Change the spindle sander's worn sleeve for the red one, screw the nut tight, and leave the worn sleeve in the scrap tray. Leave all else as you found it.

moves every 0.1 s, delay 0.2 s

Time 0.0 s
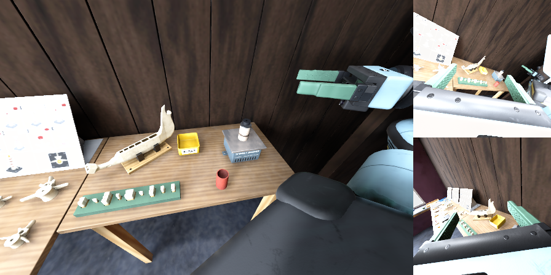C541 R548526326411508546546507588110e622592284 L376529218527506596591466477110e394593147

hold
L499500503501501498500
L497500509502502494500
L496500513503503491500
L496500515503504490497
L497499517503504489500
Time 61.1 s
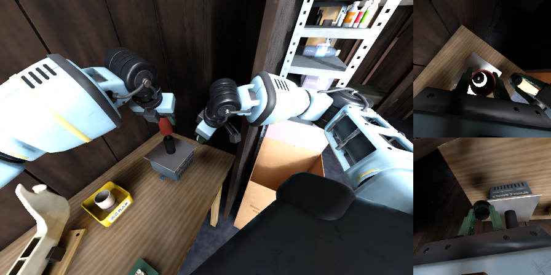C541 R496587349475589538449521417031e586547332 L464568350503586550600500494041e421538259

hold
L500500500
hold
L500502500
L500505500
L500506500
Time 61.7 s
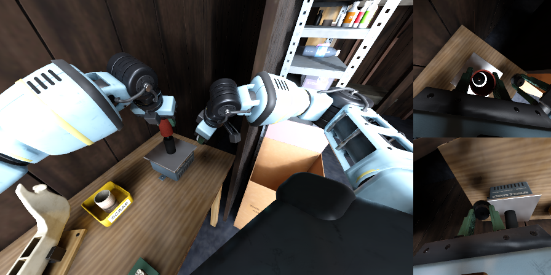C541 R496587349475589538449521417031e587547332 L464570351503586551600500494041e421539259

L500505500
L500505500
L500506500499500500500
L500506500
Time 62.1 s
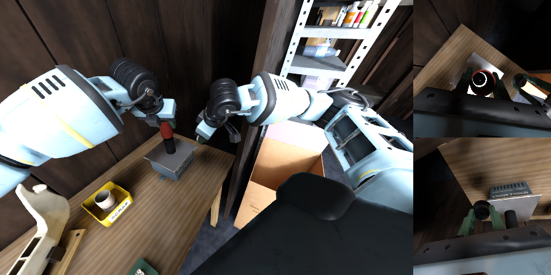C541 R496587349475589538449521417031e587547332 L464572351503586551600500494041e421540259

L501506500
L500506500
L500505500
L500505500
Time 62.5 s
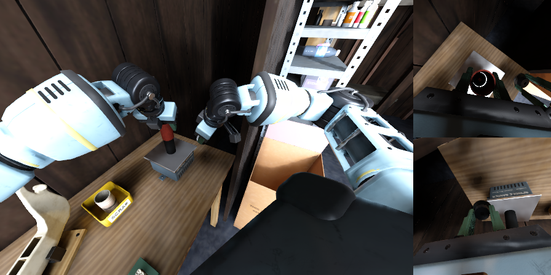C541 R496587349475589538449521417031e587547332 L464575351503587550600500494041e421542260

L500505499
hold
L500501500
hold
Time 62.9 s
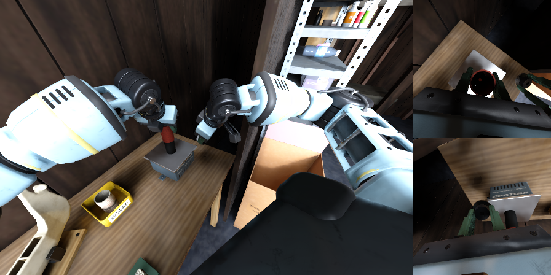C541 R496587349475589538449521417031e587547332 L464577351503587550600500494041e421543259

hold
L500506500
L500513500
L500518500
L500520500
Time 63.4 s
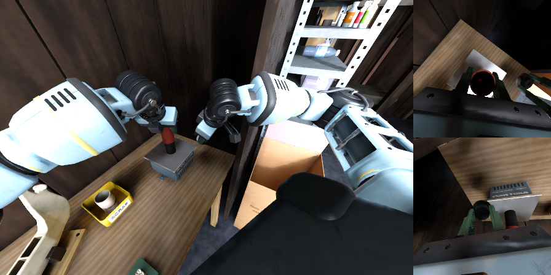C541 R496587349475589538449521417031e586547332 L464578351503587550600500494041e421544259

L500521500
L500520500
L500516499
L500512499
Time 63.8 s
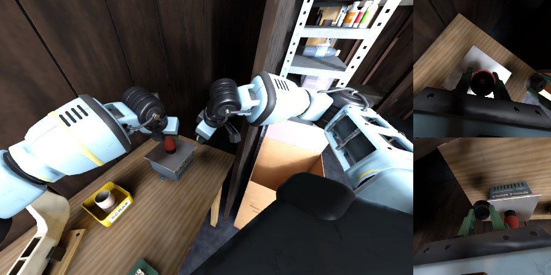C541 R496587349475589538449521417031e587547332 L464587351503587550600500494041e420548259

L500510500
L500508500
hold
hold
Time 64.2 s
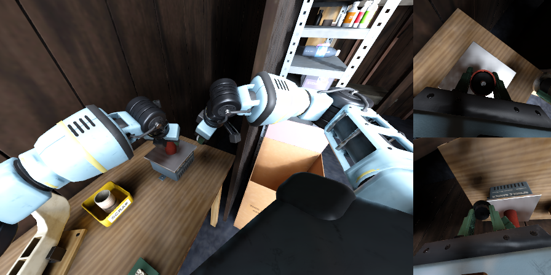C541 R496587349475589538449521417031e587547332 L464592351503586550600500494042e420551259

L500500500500500500500
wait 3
L500500501500500500519
hold
L500500500
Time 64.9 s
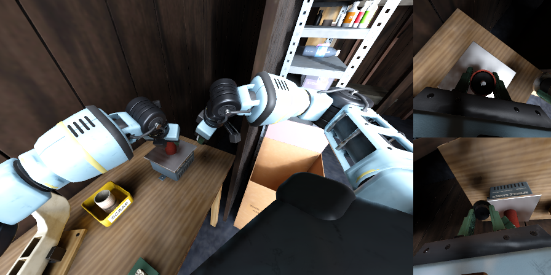C541 R496587349475589538449521417031e586547332 L464592351503586551600500494042e419551259

hold
hold
L500496497
L499491492
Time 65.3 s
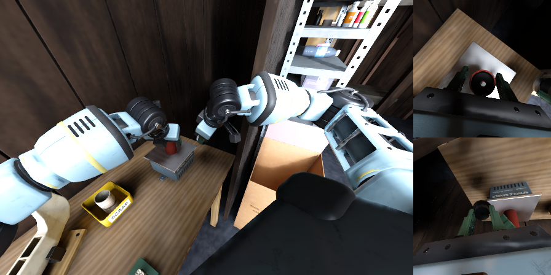C541 R496587349475589538449521417031e587547332 L464592351503586551600500494061e420552259

R497496500498500499500 L499480487
R492491500496500497500 L499471482
R486485501493500495500 L492467478500498500500
R482480501490500493500 L483467475500497500500
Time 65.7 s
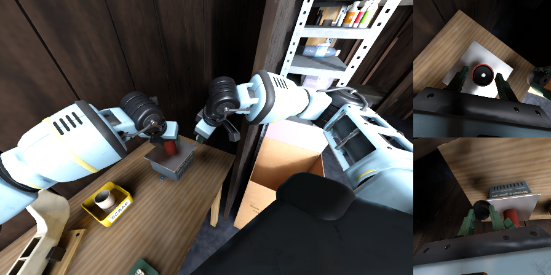C541 R495586349476590536449520416031e586546332 L464586347503586551600500494061e417549258

R477476500488500491500 L472474474500495500500
R473476500487500491500 L463482474500492500500
R470480499488500492500 L458488475500491500500
R469486497490500493500 L458489476501491500500
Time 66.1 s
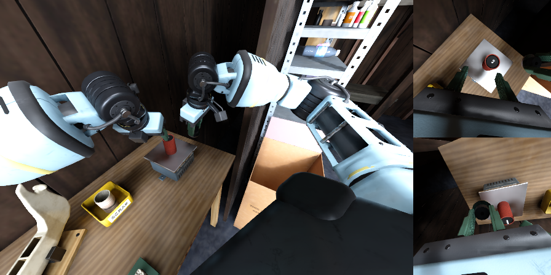C541 R486577349487597521450512414031e572542336 L455574336500586552600500500061e407543252

R468492496491500494500 L458488476501491500500
R467497496492500495500 L458488475501491500500
R471502496494500496500 L458489475500491500500
R477507497496500497500 L458488476500491500500
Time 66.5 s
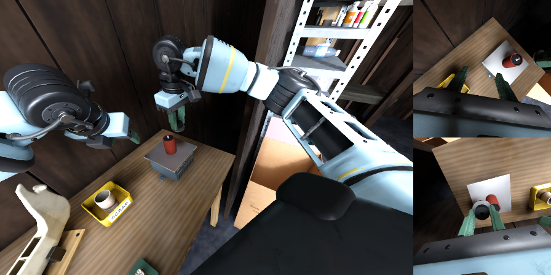C541 R473572348497600506451503413031e551537336 L436568325493585553599500513061e394541240

R486511498498500498500 L461489478501491501500
R494512499499500499500 L466491480501492501500e484494474
R499509500 L475492485500494500500
R500504500 L483494490500496500500
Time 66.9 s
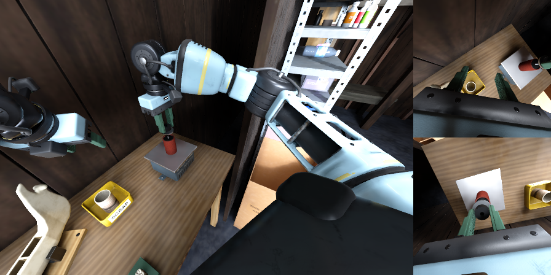C541 R465575347502600500451501413031e539537334 L419564315485584552596500527061e384540228

L491498495
hold
hold
L500500500
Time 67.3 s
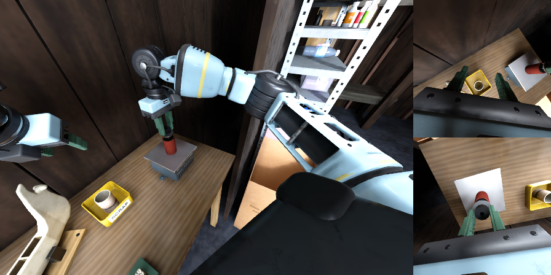C541 R464577347501600500451501413031e538538334 L413562311483584552595500531061e381539222

hold
R500501501
R500504501
R500506500
R500506500
R500505500
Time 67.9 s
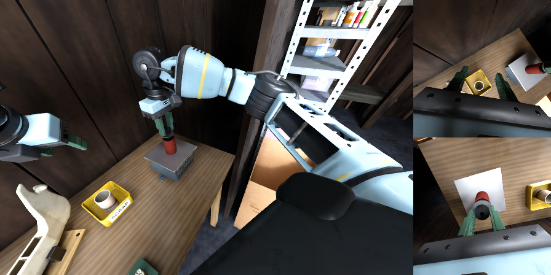C541 R464578347501600500451501413031e538539334 L412562311483584552595500531061e381539222

R500505500
R500507500
R500506500
R500500500
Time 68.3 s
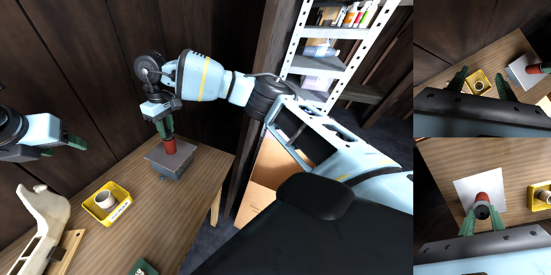C541 R464580347501600500451501413031e538540334 L412562311483584552595500531061e381539222

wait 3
R500500501
hold
R500500501500501500500
R500500501500517500500
R500500501500539500500
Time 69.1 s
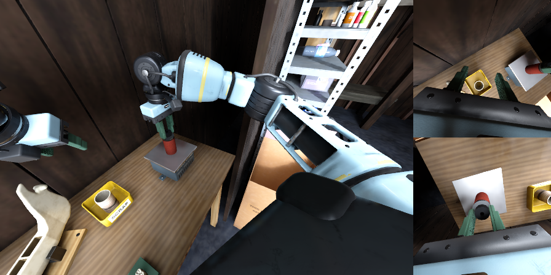C541 R464581347501600500451501413031e538540334 L412562311483584552595500531061e381539222

R500500501500552500500
R500500501500555500500
R501500501500556500500
R501500501499556500500
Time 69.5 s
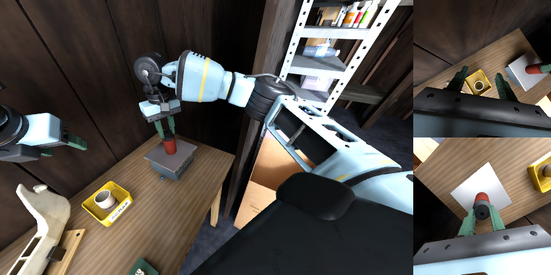C541 R464581347501600500417501445031e539540334 L412562311483584552595500531061e381539222

R501500501499556500500
R501500501500557500500
R501500501500557499500
R501500501500556499500
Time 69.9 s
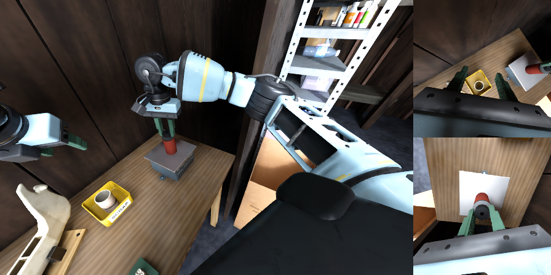C541 R464581347501600500401501513031e539540334 L412562311483584552595500531061e381539222

R501500501500545499500
R501500501500530499500e499497500
R501500501500522499500
R501500501499520500500
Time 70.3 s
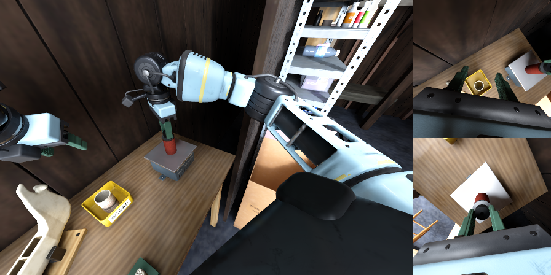C541 R464581347501600500447500585031e539541334 L412562311483584552595500531061e381539222

R501500501499519500500
R501500501500519499500
R501500501500530499500
R501500501499545499500
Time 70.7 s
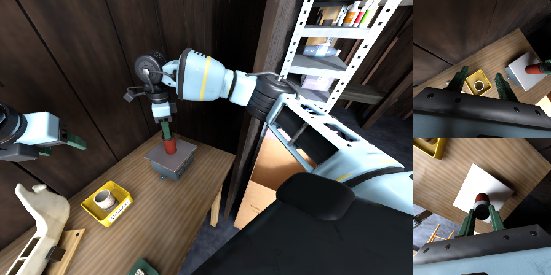C541 R464580346500600500474500597031e539539334 L413561311483584552595500531061e381538222

R501500501499553499500
R501501501499556499500
R501501501500556500500
R501501501500556500500e500497500
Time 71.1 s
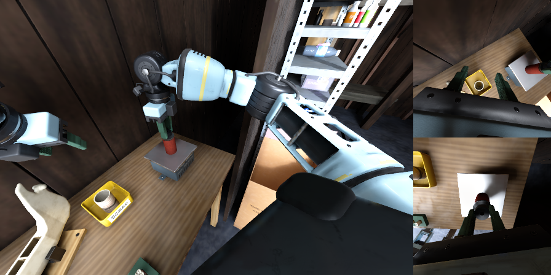C541 R464580347501600500523500597031e539539334 L413561311483584552595500531061e381538222

R501501501499556499500
R501501501499556499500
R501501501500556500500
R501501501500556500500
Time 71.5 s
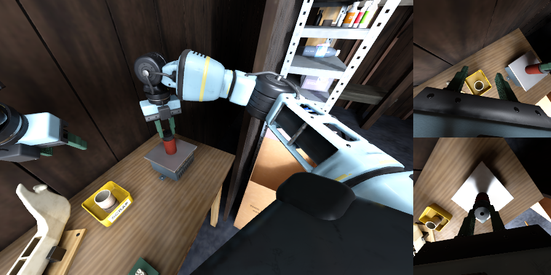C541 R464581347501600500592499540031e539539334 L412561311483584552595500531061e381539222

R501501501499556499500
R501501501499556499500
R501501501500556499500e499497500
R501501501500555499511
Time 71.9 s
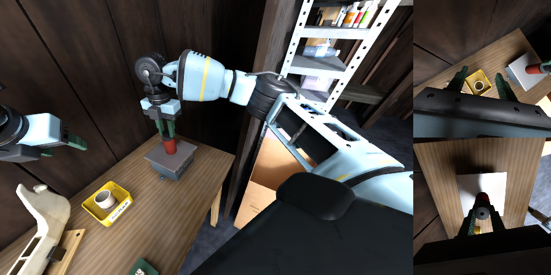C541 R464581347501600500591499459031e539539334 L412562311483584552595500531061e381539222

R501501501500540499500
R500501501499520499500
R500500500500507500500
hold
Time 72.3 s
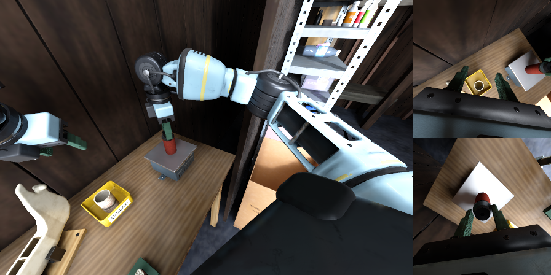C541 R465580347501600500543500410042e540538334 L413561311483584552595500531061e381539222

R500500500500500500500
hold
R500500500500499500500
R500500500500483500500
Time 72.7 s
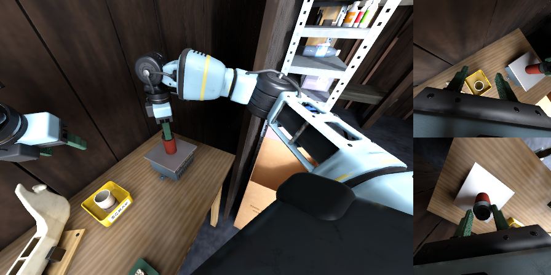C541 R465581347501600500533500406042e539538334 L413561311483584552595500531061e381539222

R500500500500461500500
R500500500500448500500
R500500500500445500500
R500500500500445500500
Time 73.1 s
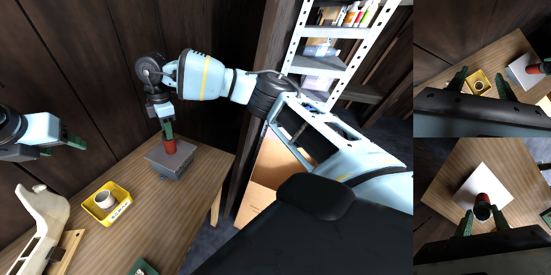C541 R465581347501600500558499418042e539538334 L413561311483584552595500531061e381539222

R500500499500445501500e500498500
R500500500500444501500
R500499500500444501500
R500500500500445500500
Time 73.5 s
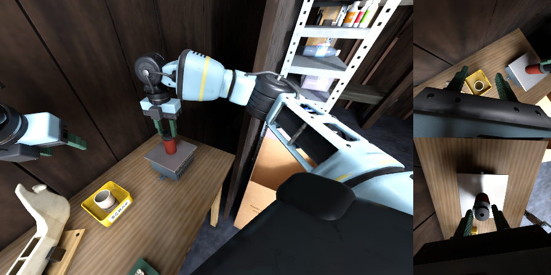C541 R465581347501600499599498487042e539539334 L413561311483584552595500531061e381539222

R500500500501445500500
R500500500500445501500
R500500500500444501500
R500500500500444500500
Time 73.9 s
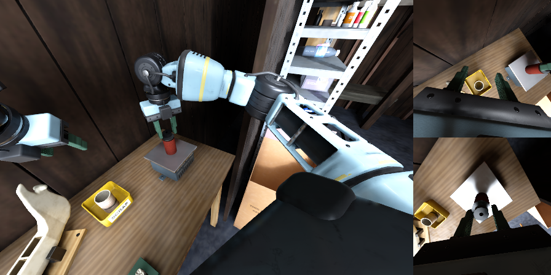C541 R464581347502600500576499564042e539539334 L412562311483584552595500531061e381539222

R500500500500445500500
R500500500500445501500
R500500500500445501500
R500500500500444500500
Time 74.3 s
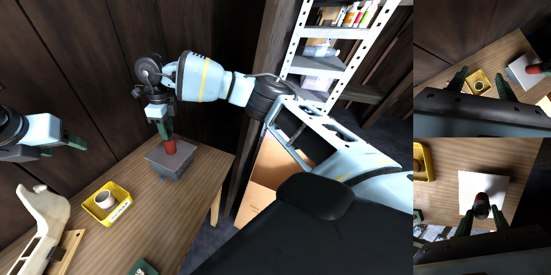C541 R464581347502600500504500600042e539540334 L412562311483584552595500531061e381539222

R500500500500444500500
R499500500500445501500e501497500
R500500500500445501500
R500499500500445500500
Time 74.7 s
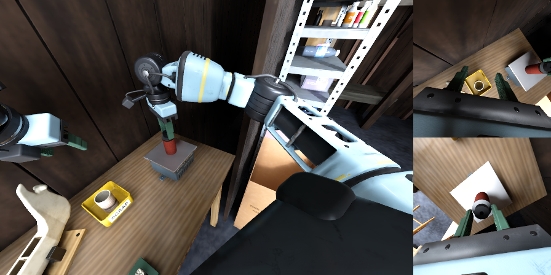C541 R464581347502600500429501570042e538541334 L412562311483584552595500531061e381539222

R500500500500445500500
R500500500500444501500
R500500500500444501500
R500500500500445500500
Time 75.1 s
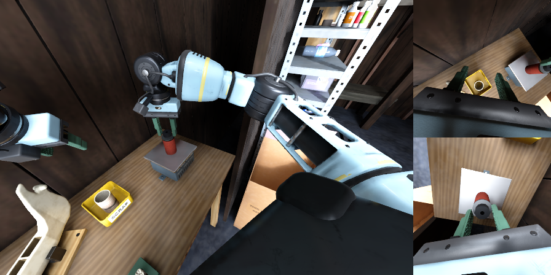C541 R464581347502600500400501495042e538540334 L412561311483584552595500531061e381539222

R500500500500445500460
R500500500500460500460
R500500500500480500462
hold
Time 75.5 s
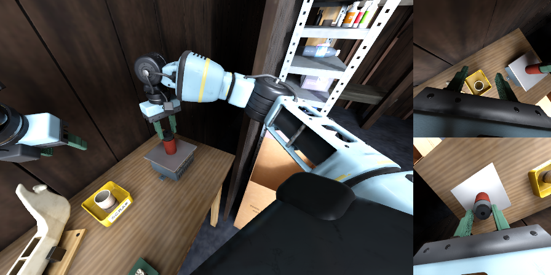C541 R464581347501600499436500423038e538541334 L412561311483584552595500531061e381539222

R501500501501499500500
hold
hold
R501500501500523500500
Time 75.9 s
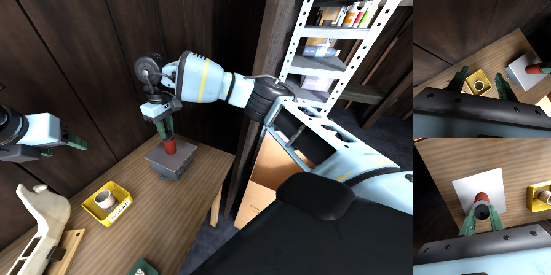C541 R464581347501600500451500413029e538541334 L412561311483584552595500531061e381539222

R501500501500546500500
R501500501500556499500
R501500501500557499500
R501500501500557499500e500497500
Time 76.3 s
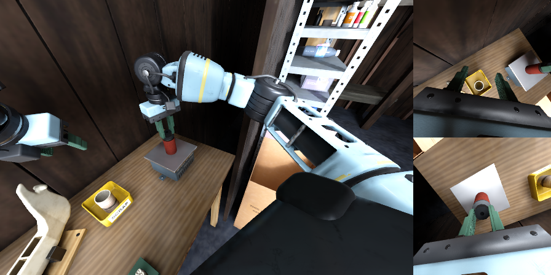C541 R464581347501600500433500425029e539541334 L413562311483584552595500531061e381539222

R501500501500556499500
R501500501500556499500
R501500501500557499500
R501500501499557499500
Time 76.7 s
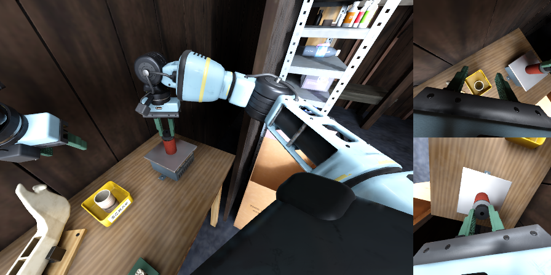C541 R464580347501600500400501509029e539540334 L413561311483584552595500531061e381539222

R501500501499554499500
R501500501499541499500
R501500501499528499500
R501500501499521499500
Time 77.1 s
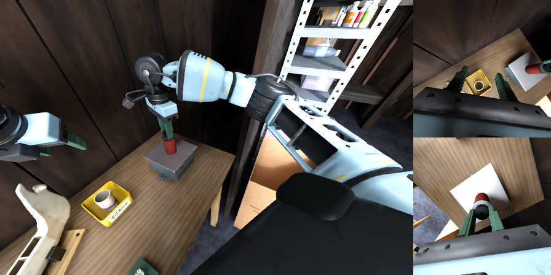C541 R464581347501600500438500579029e539540335 L413561311483584552595500531061e381539222

R501500501499519499500
R501500501499519499500e500495499
R501500501499522499500
R501500501499535499500
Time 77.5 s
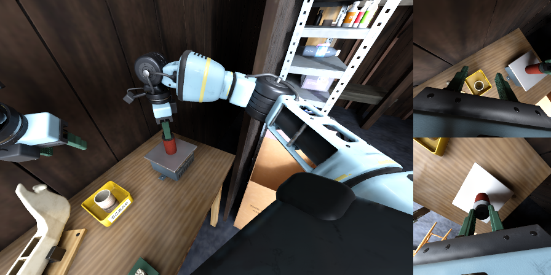C541 R464581347501600500469500595029e539540335 L413561311483584552595500531061e381539222

R501500501499546499500
R501500501499540499500
R501500501499527499500
R501500501499521499500
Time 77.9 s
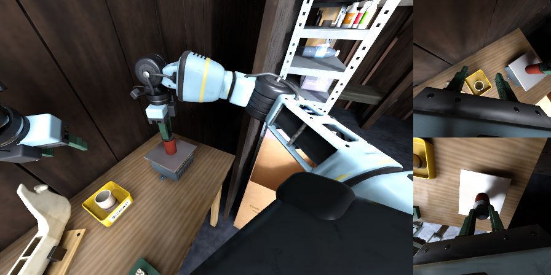C541 R464581347501600500507500600029e539540335 L412562311483584552595500531061e380539222

R501500501500520500500
R501500501500519500500
R501500501499522499500
R501500501500535500500
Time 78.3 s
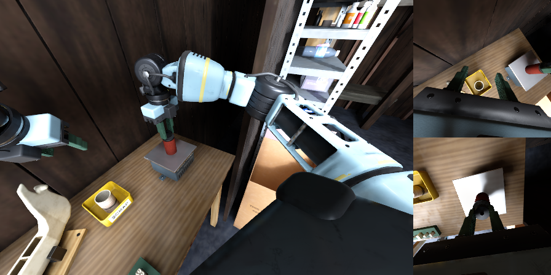C541 R464581347501600500546499589029e539540335 L412562311483584552595500531061e381539222

R501500501500548500500
R501500501499555499500
R501500501499556499500
R501500501500556499500
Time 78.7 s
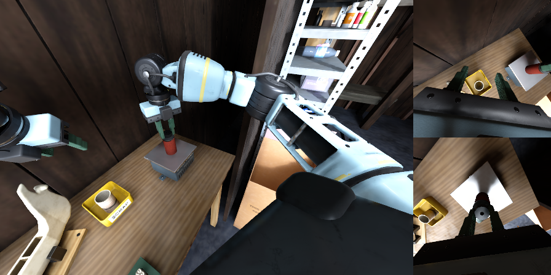C541 R464581347501600500579499561029e539540334 L412562311483584552595500531061e381539222

R501500501500557499500
R501500501500557499500
R501500501499556499500e500496500
R501500501499556499500
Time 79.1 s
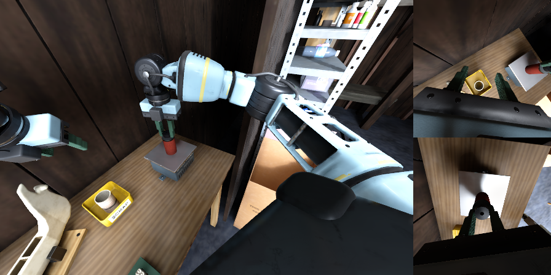C541 R464581347501600500596499473029e539540334 L412562311483584552595500531061e381539222

R501500501499553499513
R501500501499535499500
R501500501499516499500
hold
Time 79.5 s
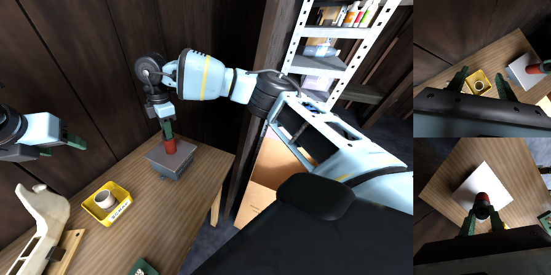C541 R464581347501600500555500416029e540538334 L413561311483584552595500531061e381538222

R500500499500501500500
hold
hold
R500500500500477500500
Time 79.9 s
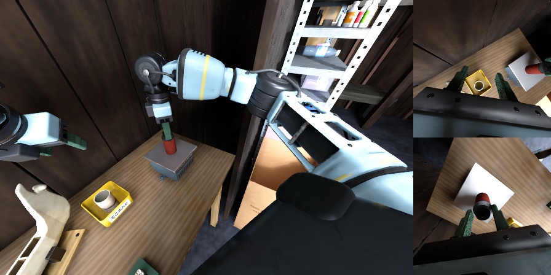C541 R465581347501600500534499406042e539537334 L413561311483584552595500531061e381539222

R500500500500454500500
R500500500500445500500
R500500500501445500500
R499500500501445501500
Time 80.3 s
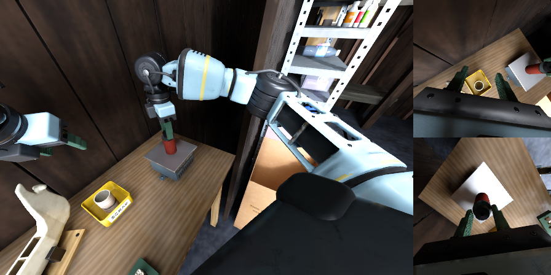C541 R465581347501600499563499422042e539538334 L413561311483584552595500531061e381539221

R499500500500444501500
R500500500500444500500
R500500500500445500500e501498499
R500500500500445500500
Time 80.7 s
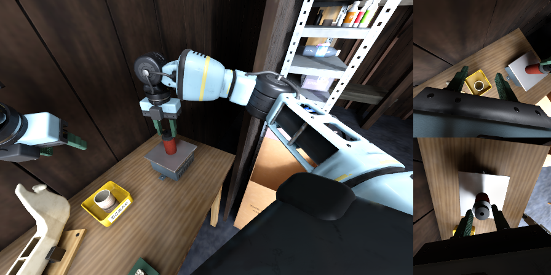C541 R464581347501600500600499494042e539539334 L413561311483584552595500531061e381539222

R500500500500444500500
R500502500500444500500
R500500501500445501500
R500500500500445501500
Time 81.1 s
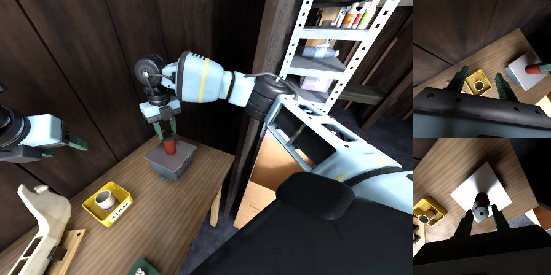C541 R464582347502600500572499569042e538540334 L412562311483584552595500531061e380539222

R500500500500445500500
R500499500500444500500
R500500500500444500500
R500500500500445501500
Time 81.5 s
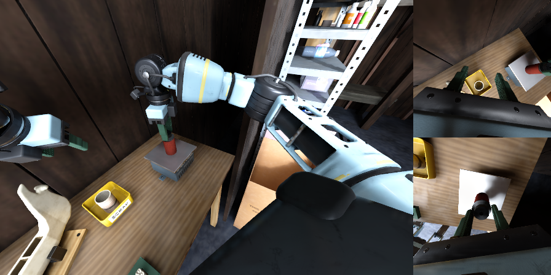C541 R464582347502600500498500600042e538541334 L412562311483584552595500531061e380539222

R500500500500445501500
R500500500500445500500
R500500500500445500500
R500500500500445500500
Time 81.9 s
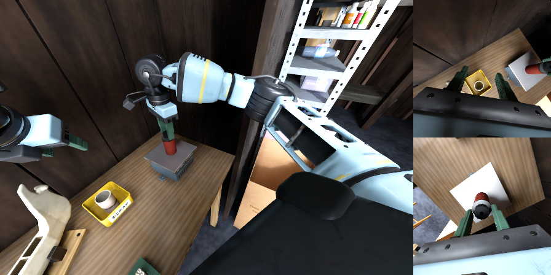C541 R464582347501600500432501573042e539541335 L412562311483584552595500531061e380539222

R500500500500444500500
R500500500500444500500
R500500500500445501500
R500500500500445501500
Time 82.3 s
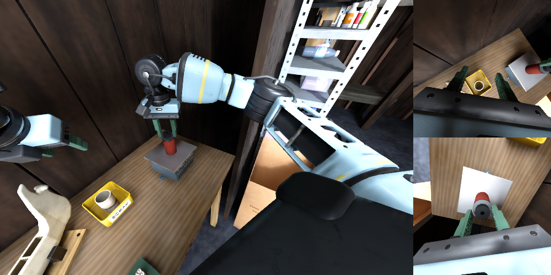C541 R464582347502600500401502488042e538542334 L412562311483584552595500531061e380539222

R500500500500448500460
R500500500500466500460
R500500500500485500464
hold
